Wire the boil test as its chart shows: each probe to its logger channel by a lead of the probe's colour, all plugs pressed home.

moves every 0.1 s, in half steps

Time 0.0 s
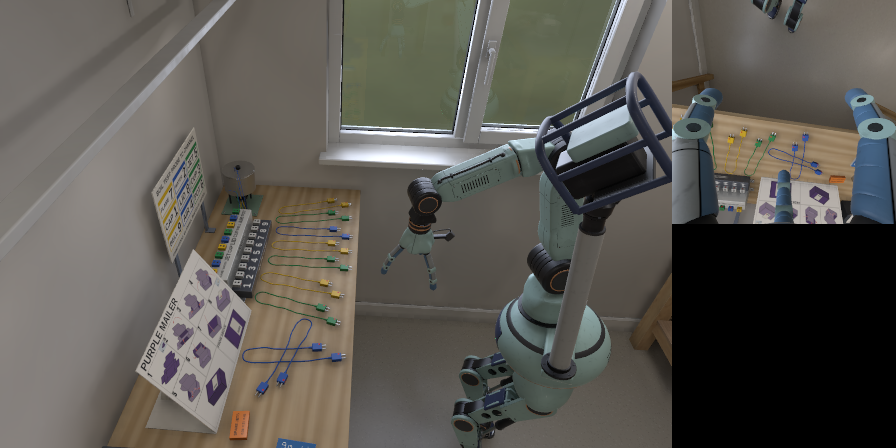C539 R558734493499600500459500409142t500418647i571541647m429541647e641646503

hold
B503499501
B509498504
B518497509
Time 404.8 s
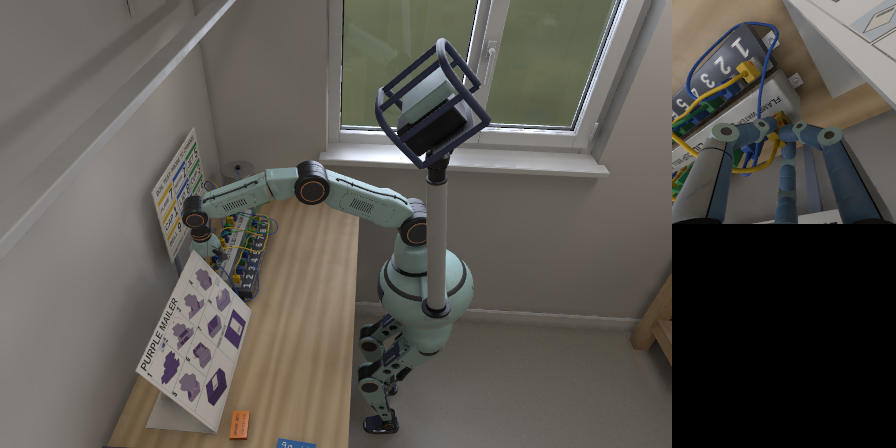C539 R401772531500599510407504463009t500483646i502501639m488514645e485693538

R499498502498498499500
R500498500
R500498500
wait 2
R500502500t500515493i497498497m516484489
R500506500t500511495i498499498m512489493
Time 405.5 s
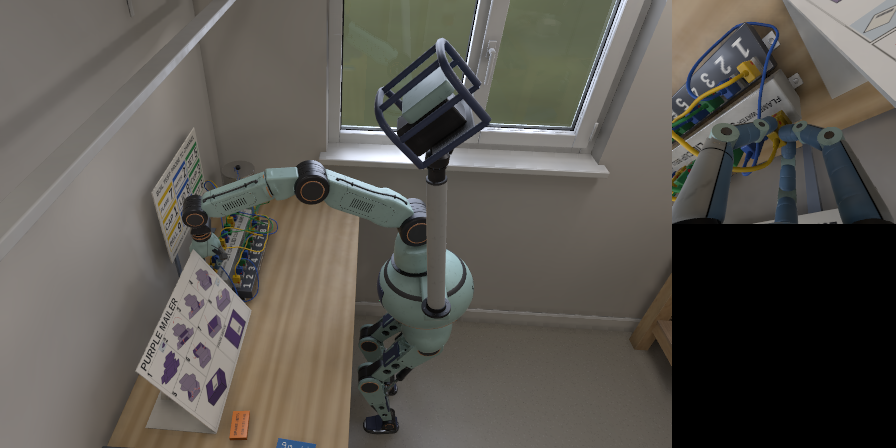C539 R401772531500600509407503463010t500483646i502501639m488514646e485693538

R500506500t500504498i499500499m504496498
Rt500499500i501500500m499500500
Rt500497500i503501501m497501500
Rt500495500i505502501m496502500
Rt500492500i514508505m492500500
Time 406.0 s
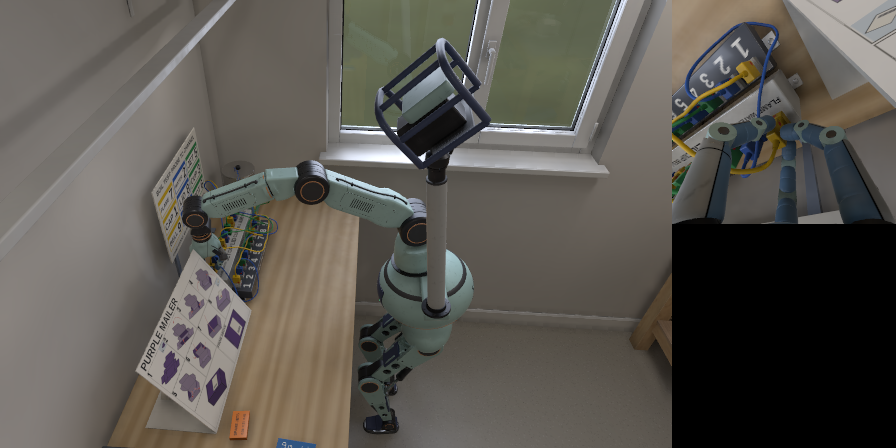C539 R401773531500600509407504462016t500479646i504502640m485516646e485693538

Ri515509505m492499500
Rt500497500i513508505m495497500
Ri509506504m497498501
R500496500496500499500
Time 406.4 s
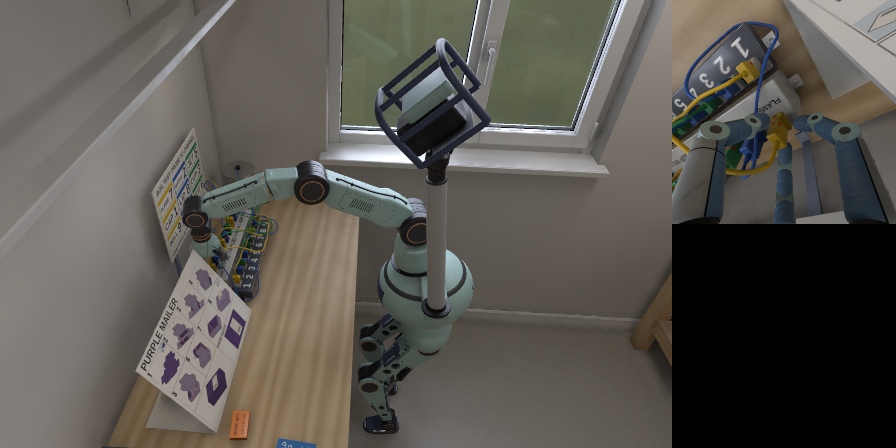C539 R401773531500600509407504462034t500474646i519511645m478514646e485693538

R499490502494500500500i503502501
R499482502491500501500i502501500
R499476502491500501500
R501472503
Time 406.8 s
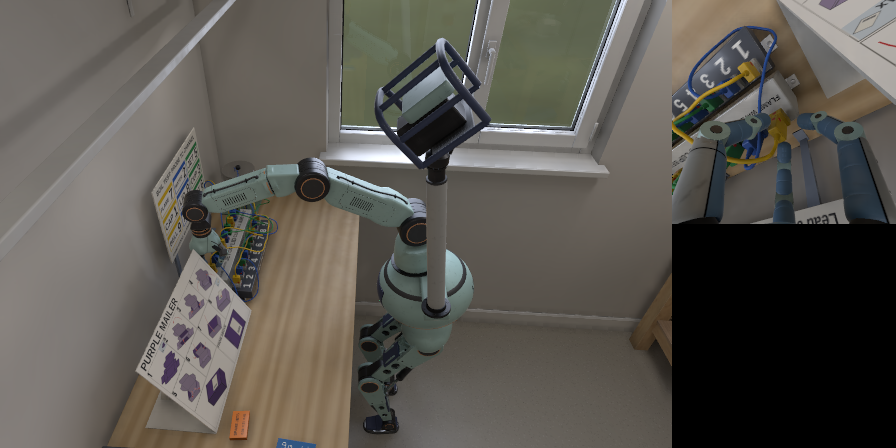C539 R401769531500600504407501462036t500474646i522513646m477514647e486691540

R502466501t500497501i503501501m498501500
R512448502500498500500
R523430506497494501500i502501500
R543422523493486508500t500499500
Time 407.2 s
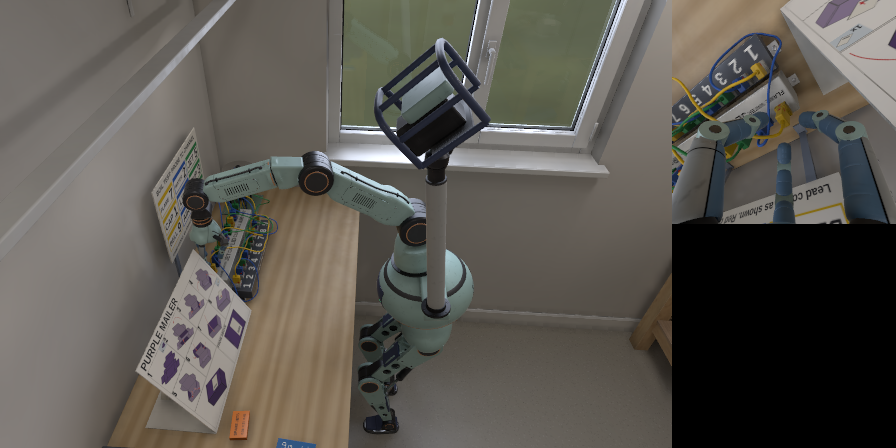C539 R404758532499600502408500460041t500471647i525514647m476515647e489685541

R560426542488476517500
R571434558485466525500
R576446568490464530500
R580462574495466532500
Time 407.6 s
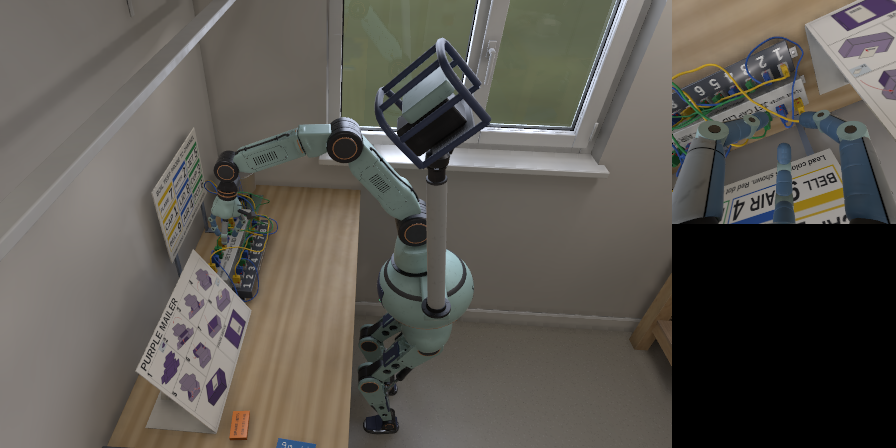C539 R417744543482598492421480442041t500471647i525514646m475515647e512661549

R583478577501470534500
R586490581509474535500
R589498579518478534500
R586502574525482532500
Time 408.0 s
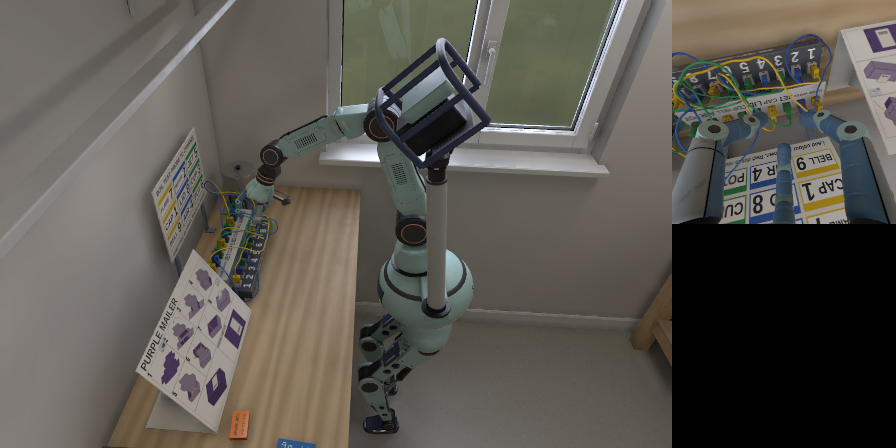C539 R435741560458590491442466426041t500471647i525514646m475515647e538648552

R578504567528486529500
R558504552524492521500
R537502534517496512500
R518502517509498503500
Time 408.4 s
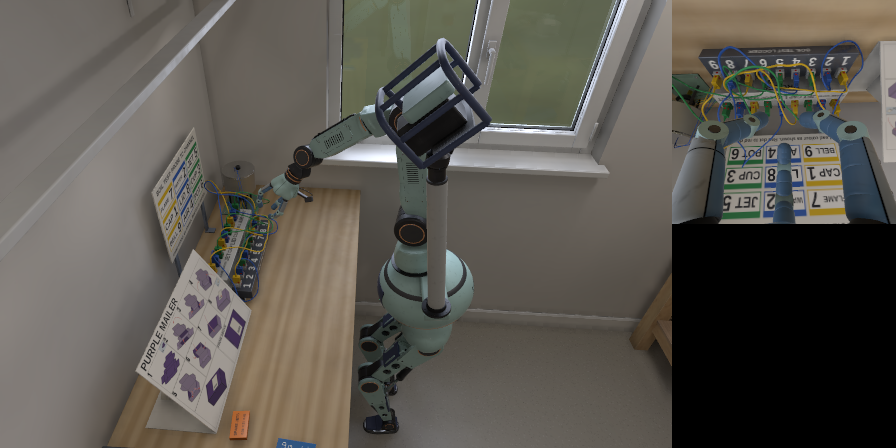C539 R448741572443582502453470417041t500471647i525514646m475515647e554644550

hold
hold
R500500500500500500500
R500500500
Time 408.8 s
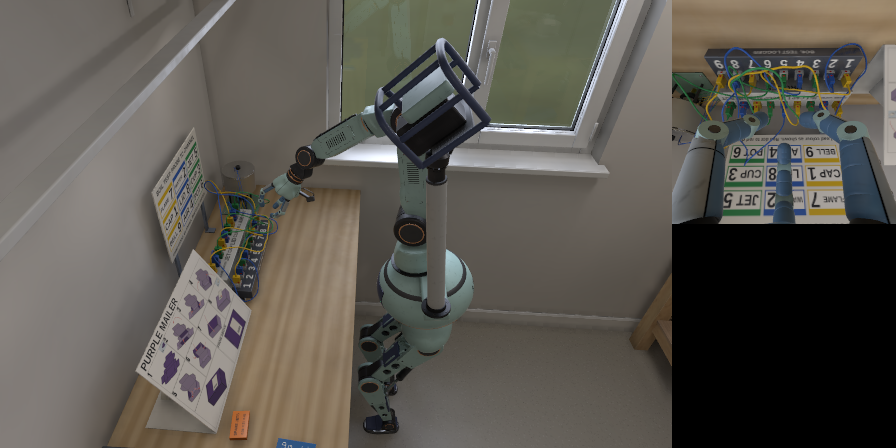C539 R448741573443582503454471416041t500471647i525514646m475515647e554644550

hold
hold
hold
hold
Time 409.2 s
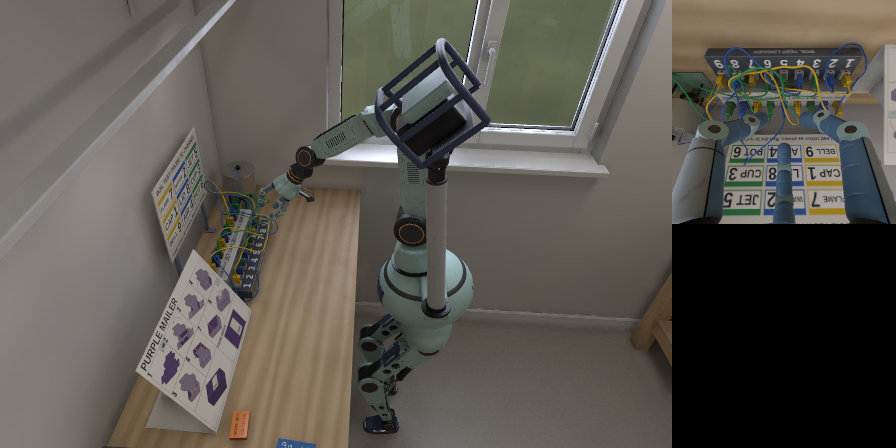C539 R448741573443582503454471416041t500471647i525514646m475515647e554644550

hold
hold
hold
hold
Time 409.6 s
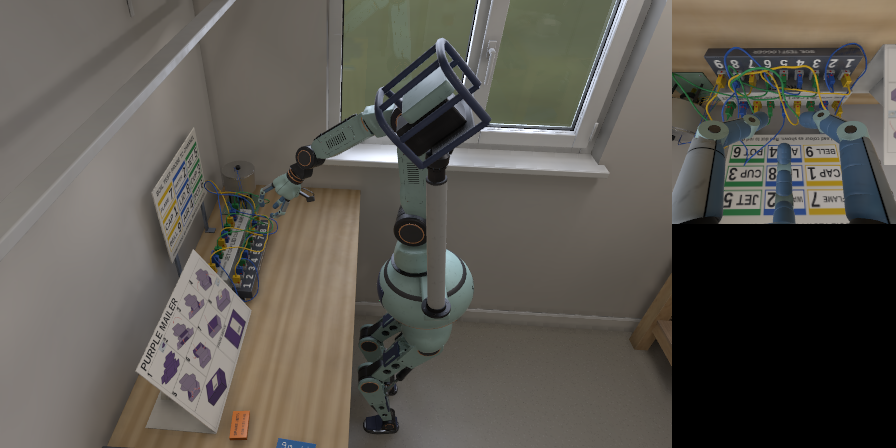C539 R448741573443582503453471416041t500471647i525514646m475515647e554644550

done
